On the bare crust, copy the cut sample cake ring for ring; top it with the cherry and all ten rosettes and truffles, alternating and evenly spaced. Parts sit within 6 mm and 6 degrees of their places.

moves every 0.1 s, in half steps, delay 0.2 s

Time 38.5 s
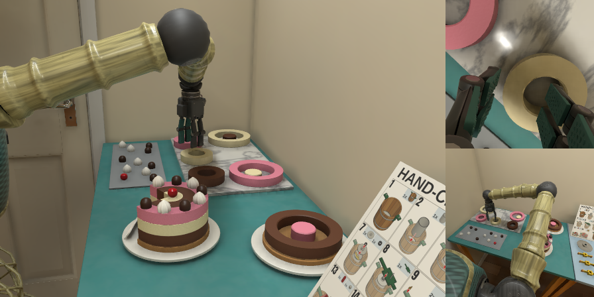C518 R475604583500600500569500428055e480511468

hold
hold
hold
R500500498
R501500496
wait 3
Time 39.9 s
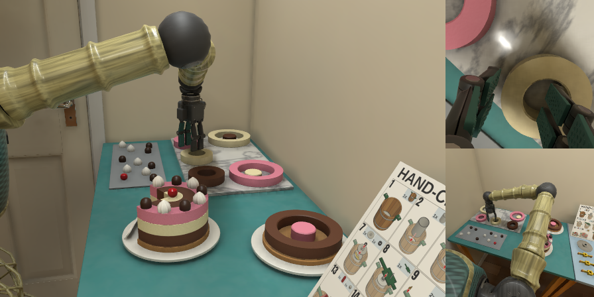C518 R475609583500600500569500428055e480513469

R500504500
R500502500
R500500502500500500483
hold
hold
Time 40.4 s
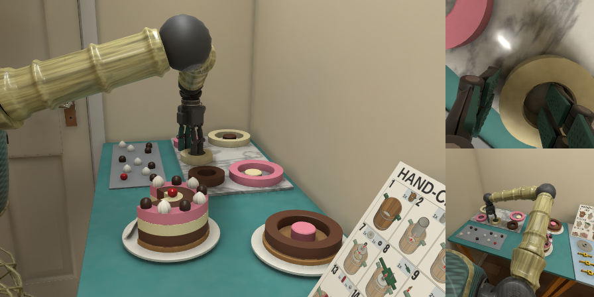C518 R475610582500600500569500428055e480514469

R500500500500500500495
hold
hold
R498496500
R500482498
R504462493
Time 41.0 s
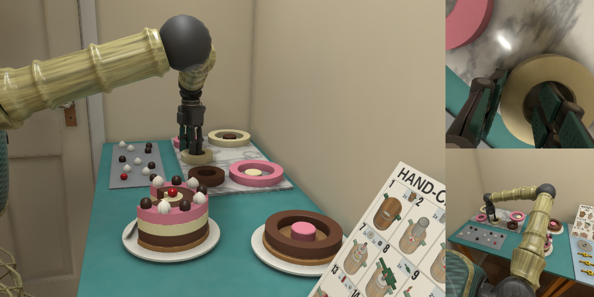C518 R475610583500600500569500428040e480514469

R512444472
R524440450
R539458424e504488417
R546482409e507502403
R549496404e505508403
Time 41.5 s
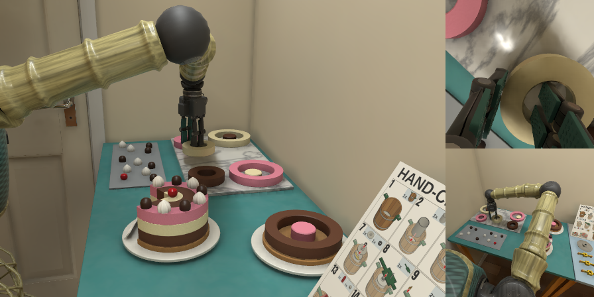C518 R479599575500600501569500428039e480508456

R549496404e500508404
R548494403
R548496403
R549496404
R549496404
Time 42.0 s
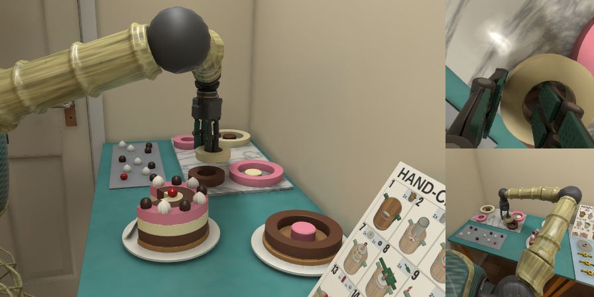C518 R494597545500600501569501428039e480511429

R548494403
R547496405
R549494406e480522417
R549496404e479530418
R549496404e477526422
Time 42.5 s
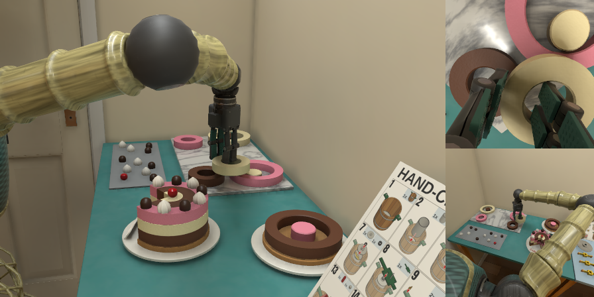C518 R506597522500600501569501428039e475516405

R547496405
R547494405
R547494405
R549494406
R549496404
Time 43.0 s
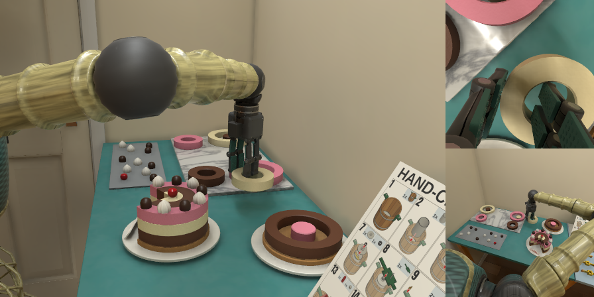C518 R519596495500600500569500428039e468522385

R548496403
R547494405500500498500
R546494409
R546498413
R539504426
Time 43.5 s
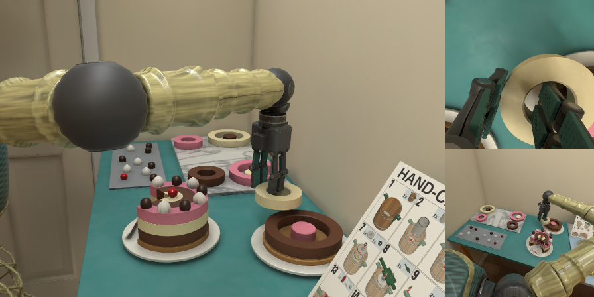C518 R533595468500600501569501428040e460529371

R530508441
R520510461e494518489
R511510478
R504508491
hold
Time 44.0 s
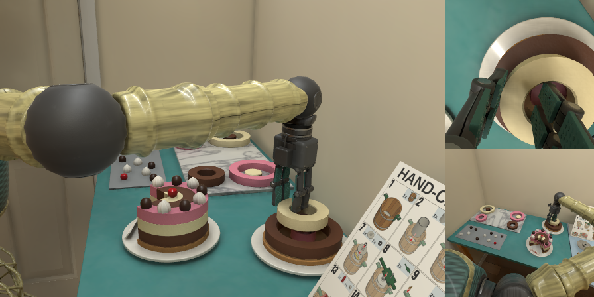C518 R541597451500600501569501428040e457533366

R497496504
hold
hold
hold
R497496504
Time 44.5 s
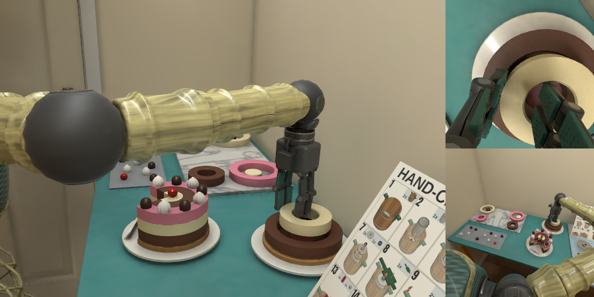C518 R542598451500600500569500428040e457533365

hold
hold
hold
hold
hold
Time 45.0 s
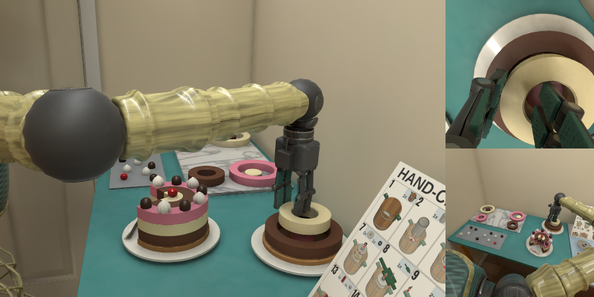C518 R541598451500600500569500428040e457533366

R497506504
R498518502
R498524500
R498522500
R498516502
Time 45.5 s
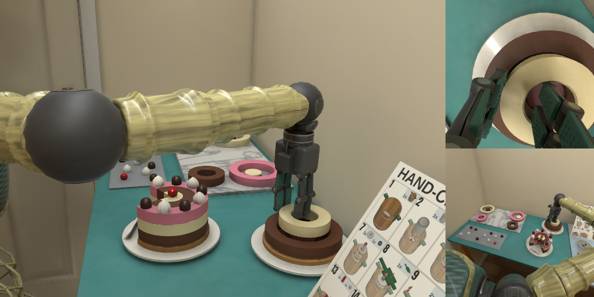C518 R541602451500600500569500428040e457534366

R498510502
R500504502
hold
hold
hold
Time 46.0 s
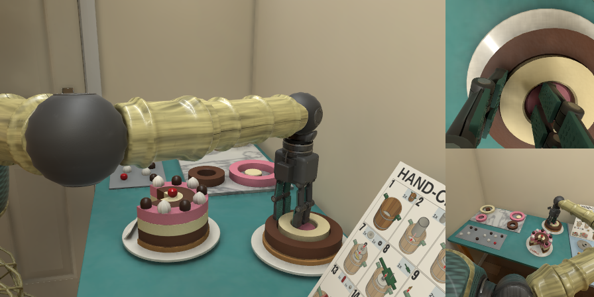C518 R541605451500600500569500428040e457535366

R498498500500500500510
R498498500500500500507
hold
hold
R497488504
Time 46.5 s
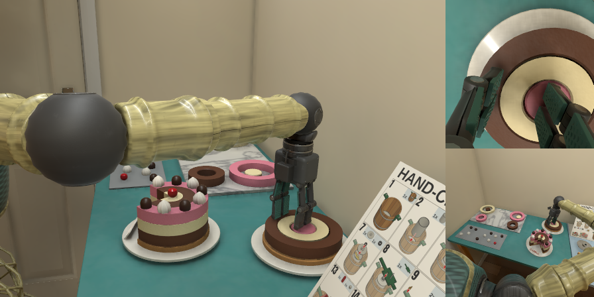C518 R541605451500600500569500428047e457535366

R496470507
R490464529500494500496
R481474564500486500500
R476486593498480500500
R471494608498478500500
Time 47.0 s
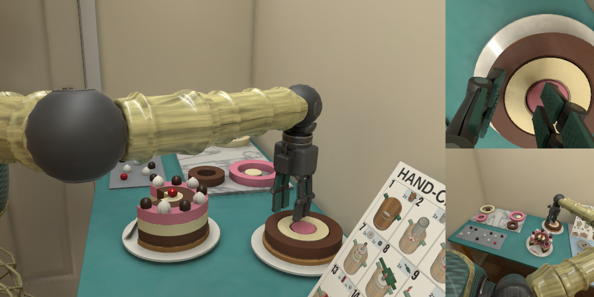C518 R540599455500600501572500430043e459532369

R466498612500478500500
R466500610502478500500
R469500608502478500500e534480566
R471500606500478500500e535486570
R473502607502478500500e533486572
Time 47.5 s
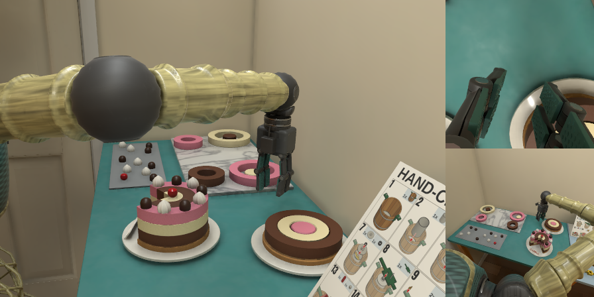C518 R532598484500600500584500446043e469524386

R471502608502478500500
R469498608500478500500
R469498608500478498500
R469500608502478500500
R471500608502478500500
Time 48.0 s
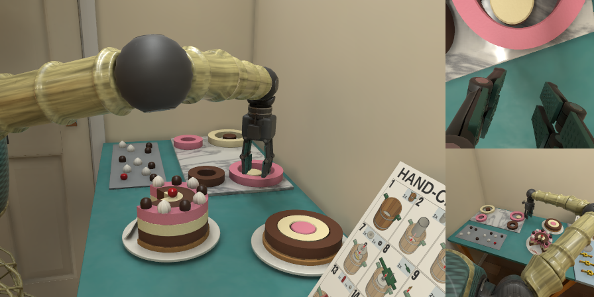C518 R525599513500600499594500465043e477519408

R471500608502478500500
R469502608502478500500
R471500606500478498500
R471500606500478498500e511502592
R469500608502478500500
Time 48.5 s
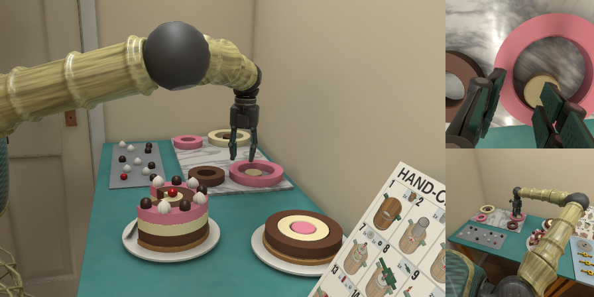C518 R517599543500600500599500486043e482515434

R469500608502478500500
R469500608500478500500
R469500608500478498500
R471500608502478498500
R471502606502478500500
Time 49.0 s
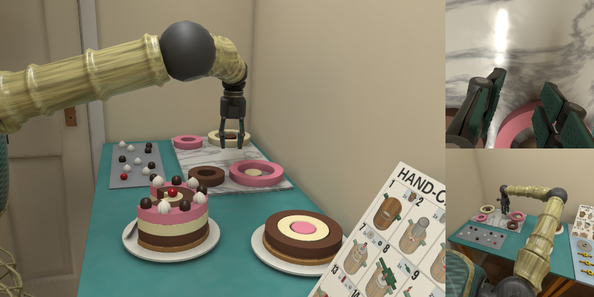C518 R508599575500600499600500509043e482517461

R471500606502478500500
R469502608502480498500
R469500606502480498500
R472502602500478498500
R476506593500480498500
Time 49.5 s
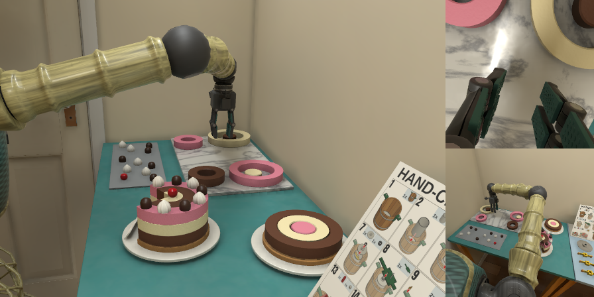C518 R501600602500600500596501527043e477521489

R479510577502486498500
R485514556502492498500
R491514535502496498500
R496512520
R498506508
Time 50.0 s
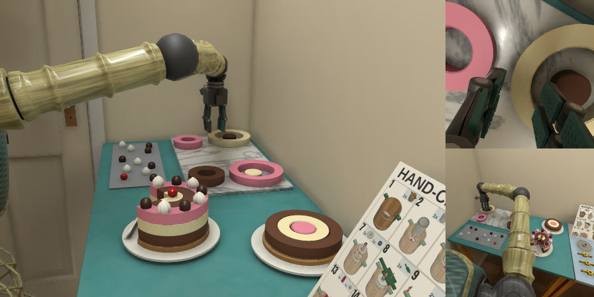C518 R495602623500600500592500540043e470526507

R500500502500500500500
hold
hold
hold
R500500498
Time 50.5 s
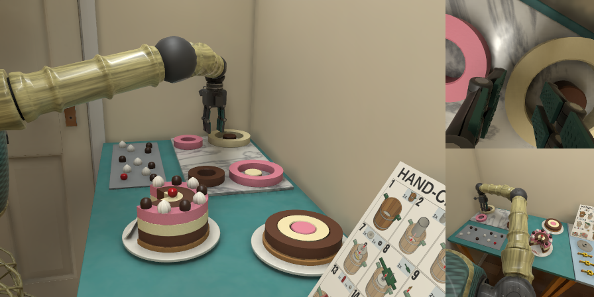C518 R494603625500600500592500540043e470527509

R501500496
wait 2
R500500500
hold
R500502500
R500514502
R497526504
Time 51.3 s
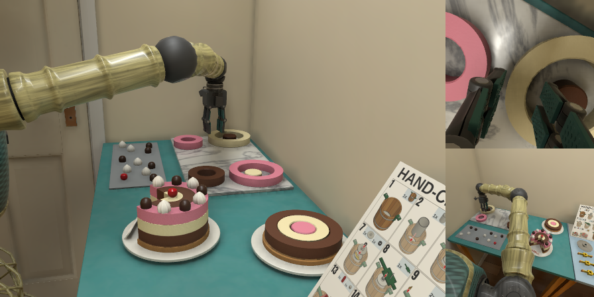C518 R495604624500600500592500540043e470527508

R497534504
R500532502
R500524500
R498518500
hold
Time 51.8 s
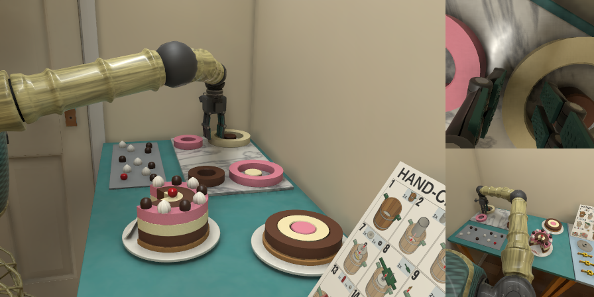C518 R495611625500600500592500540043e471531509

hold
R500498500
R500500500500500500485
R500500500
hold
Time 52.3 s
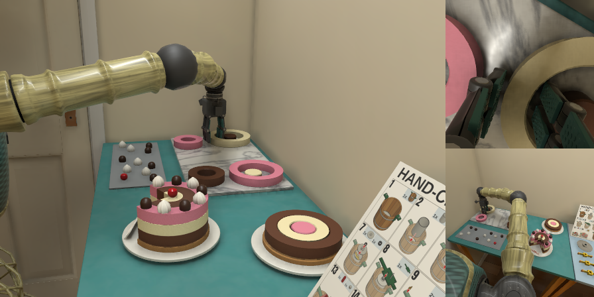C518 R494613625500600500592500540037e471531509

hold
R500490500
R500470500500500500497
R501444494
R501422484
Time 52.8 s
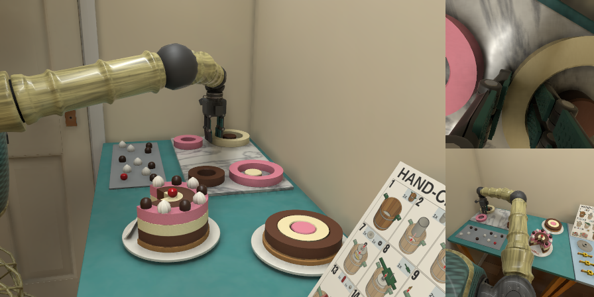C518 R495609625500600500592500540030e470530509

R506424458
R515452423
R522482398
R524496390
R524496390
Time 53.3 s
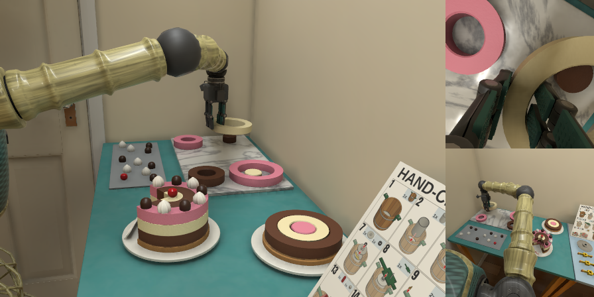C518 R497596610500600500592500540030e476520493

R521498392
R522498390
R522498390
R522498390
R521498392
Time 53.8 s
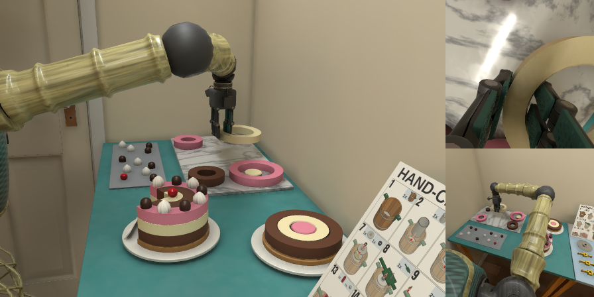C518 R504596577500600500592500540030e482517464

R521498392
R521500392
R524500390
R522498390e492512395
R521498392
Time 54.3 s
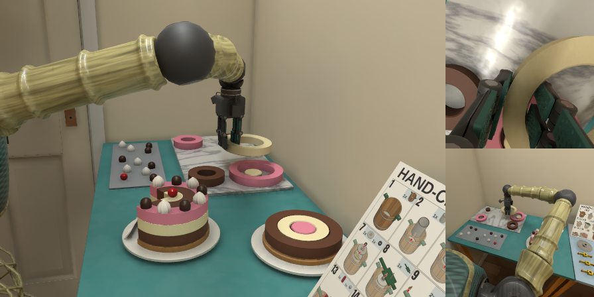C518 R509596551500600500592500540030e482517436

R521498392
R521498392
R521498394
R521498394
R521498392
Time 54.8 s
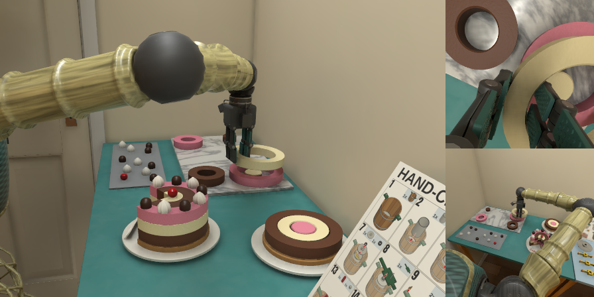C518 R515596521499600500592500540030e478520409

R521498392
R521496394500500498500
R521496394e463530417
R521498394e461534419
R521498394e460532425
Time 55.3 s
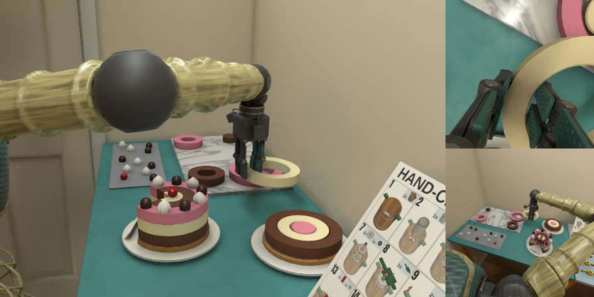C518 R521596492500600501592500540030e468527384

R521496394e457530428
R521496394
R521498394
R520498396
R520498398
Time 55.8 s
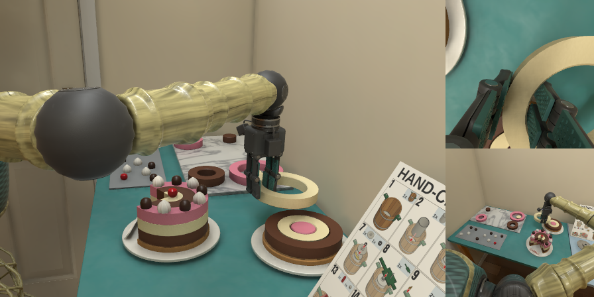C518 R527596462500600501592500540030e457535365

R518500410
R515506423
R511512445
R507512467
R503506484
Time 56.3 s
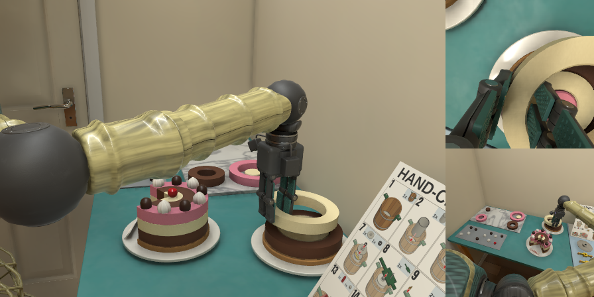C518 R531598439499600501592500540030e447543354

R499500496
hold
hold
hold
hold
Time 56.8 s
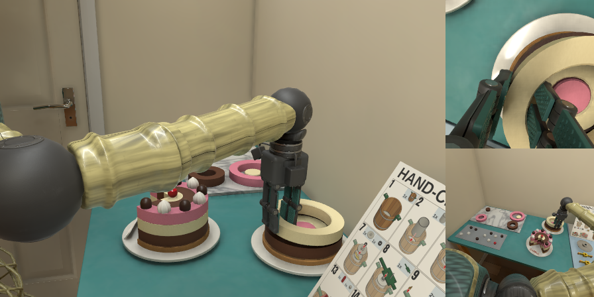C518 R532600436499600500592501540030e447543353

hold
R495496507500500498500
R494496509
hold
hold
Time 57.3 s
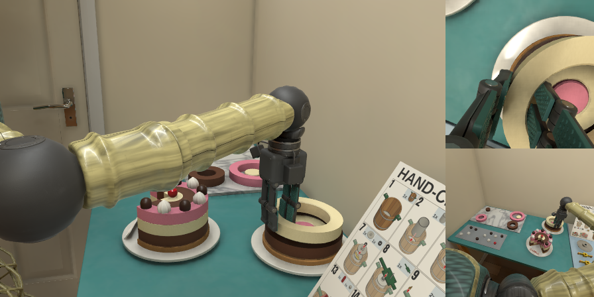C518 R532599438500600500592500540030e447543353

hold
hold
R501510496
R504518493
R504520493
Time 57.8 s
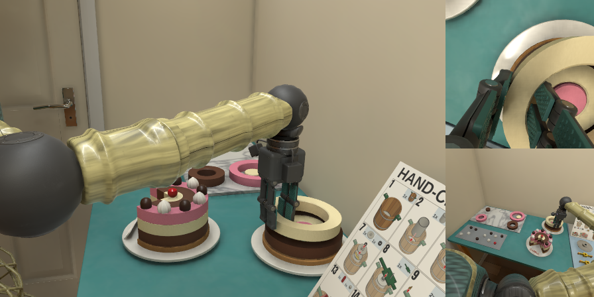C518 R531600438500600500592500540030e447543353

R501514494
R501508496
hold
hold
hold
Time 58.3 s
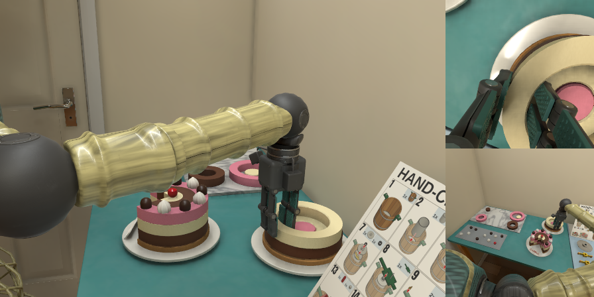C518 R532603437500600500591500540030e446544352

R500498502500500498500
hold
R498498502500500500500
R498498502
R500496502500500498500
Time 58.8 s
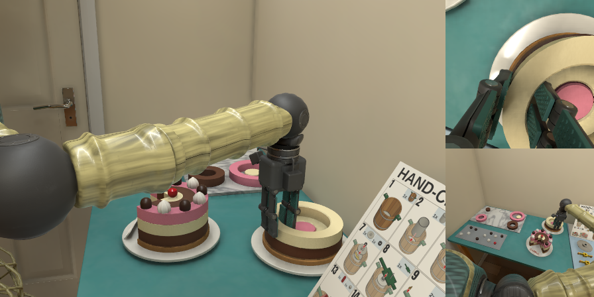C518 R532603437501600501591499540030e446545352

hold
hold
hold
R498498502500500500513
hold
hold
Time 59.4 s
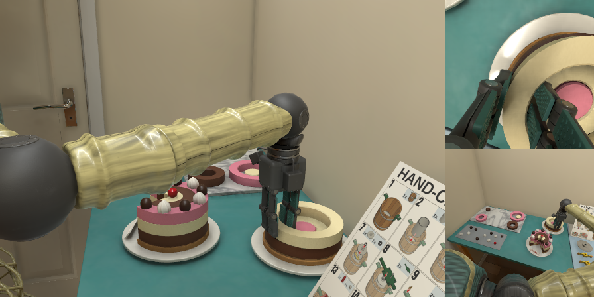C518 R532602437501600501591498540034e446545352

hold
R498496502
R498482502498500502500
R496464507497500504521
R493452533500498502500
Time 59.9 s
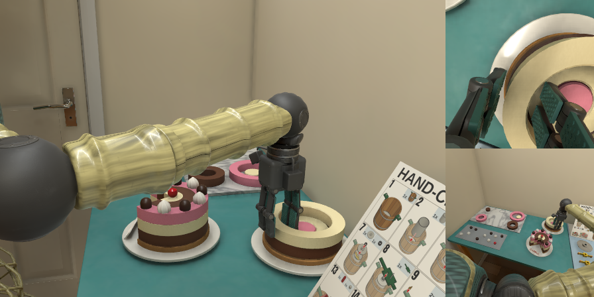C518 R532601437501600500591499540043e446544352

R492454560500496500500
R489474586500494500500
R485496605500492500500
R484504613498492500500
R484504613500494500500
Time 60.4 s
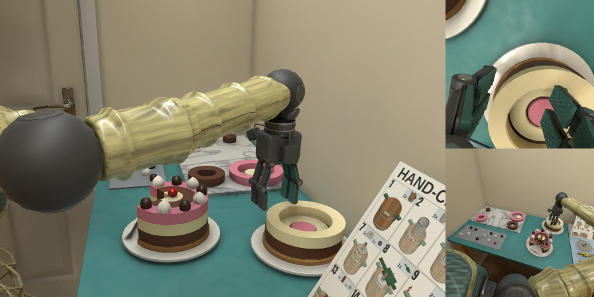C518 R530593454500600500590500544064e454536362

R486502611500494500500
R487504609502492500500e542478565
R487506608502492500500
R490508604502494500500
R490506604502494498500
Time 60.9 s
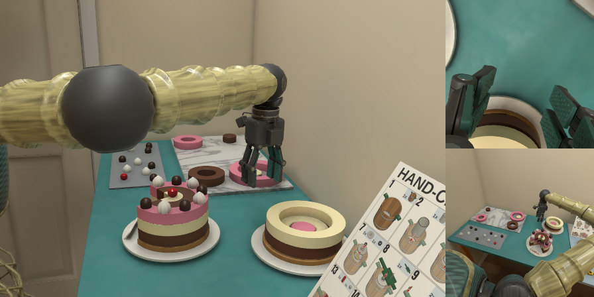C518 R526594485500600499586501550064e467527381

R487504608502492498500
R487502609502492500500
R487502609500494500500
R489504610500494498500
R487504609502492498500e527494591
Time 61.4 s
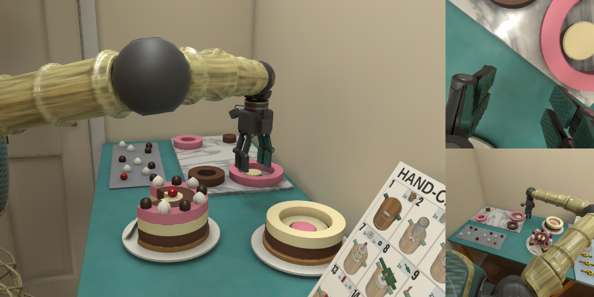C518 R523596514500600499583501556064e476520405

R485504607502492500500
R487504608502494500500
R487504609500494498500
R487504609500492498500
R487504609502492500500
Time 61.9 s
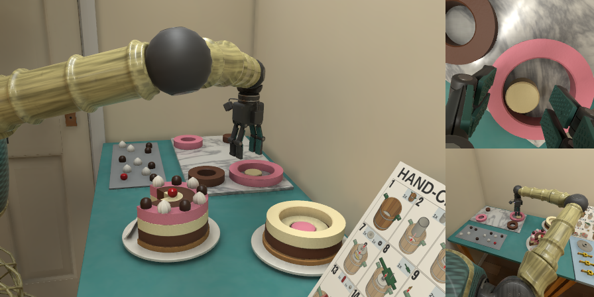C518 R520597543500600499579500561064e482518432

R487504608502492500500
R487504608502494498500
R487504608500494498500
R487502609500492498500
R487504609502492498500
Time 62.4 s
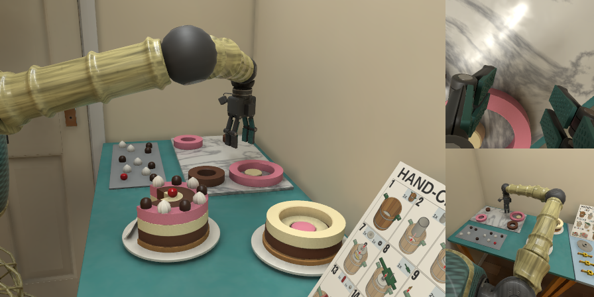C518 R516598576500600499574501567064e483519460

R487506608502494498500
R487504608500492500500
R487504608500492500500
R487504609502494498500
R488506604502494498500
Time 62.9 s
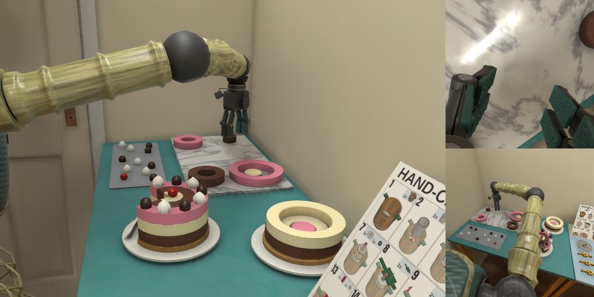C518 R513600606499600499569501572064e478524490

R491506598500494498500
R492512584500494498500
R493514566
R496516542
R499514524
